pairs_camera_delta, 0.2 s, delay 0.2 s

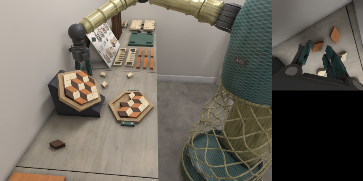R -297 -104 1048, 0 81 58, 76 -37 53, 45. Base. Camera 584, 0 -81 -58

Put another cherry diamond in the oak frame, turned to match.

position x=-1 y=+19 z=+14 | base forward=+0 left=+0 turn_left=+0.0
